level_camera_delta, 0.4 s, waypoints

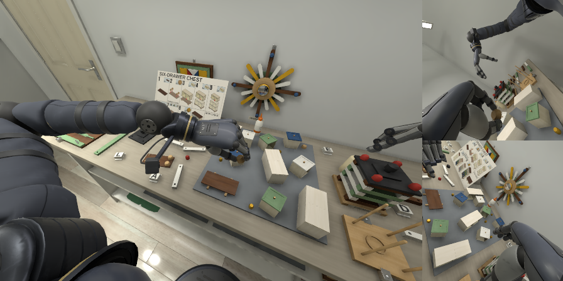R 373 215 163, 0 100 0, -22 0 98, 96, tips 15 -12 123, 21 106 124, 4 106 125, -13 107 122, -28 104 102. L 74 270 239, 58 80 14, -79 52 31, 9, tips 15 -29 125, 16 -61 125, 7 -45 63, -10 -43 56, -22 -42 51. Base. Head 22 42. Camera 496, 0 66 75, 100 0 0

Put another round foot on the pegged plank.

R501500500t500500500r500500500 L353532547493486506491t501491498i501508497m500500500r500500500l500500500 B500500500 E499500
